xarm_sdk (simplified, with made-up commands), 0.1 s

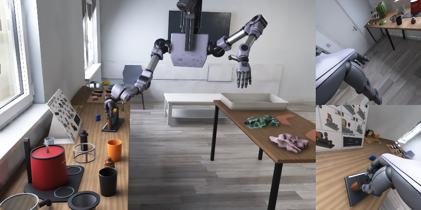R 484 -508 125, 0 0 -100, -68 -73 -1, 23, tips 14 26 124, 22 64 125, 5 64 125, -12 43 56, -28 40 51. L 517 347 406, 0 0 -100, -100 0 0, 96, tips 15 12 123, 26 -105 124, 5 -106 125, -16 -106 122, -40 -102 103. Base. Camera 2255 115 743, -95 -15 -28, -16 99 3
right.set_servo_cartesian([484.1, -507.6, 125.0, -179.7, 0.1, -42.9])
right.set_gripper_position(203)
right.move_thumb(13.8, 25.8, 124.3)
right.move_index(22.0, 63.9, 125.1)
right.move_middle(5.0, 63.5, 125.4)
right.move_ring(-11.8, 43.2, 56.0)
right.move_little(-27.7, 39.7, 51.3)
left.set_servo_cartesian([517.0, 346.9, 406.2, 180.0, 0.0, -90.0])
left.set_gripper_position(850)
left.move_thumb(15.0, 12.0, 123.1)
left.move_index(25.9, -105.4, 124.4)
left.move_middle(5.0, -106.2, 125.3)
left.move_ring(-16.1, -106.3, 121.7)
left.move_little(-39.7, -102.0, 103.2)
base.move(0.0, 0.0, 0.0)

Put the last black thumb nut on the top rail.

right.set_servo_cartesian([484.2, -507.3, 126.9, -179.6, 0.1, -13.9])
right.set_gripper_position(251)
right.move_thumb(13.8, 22.4, 123.8)
right.move_index(22.5, 67.9, 125.1)
right.move_middle(5.0, 68.7, 124.5)
right.move_ring(-11.8, 42.7, 57.5)
right.move_little(-27.5, 39.3, 52.8)
left.set_servo_cartesian([517.0, 347.0, 406.2, 180.0, 0.0, -90.0])
base.move(-0.2, -0.1, 0.0)
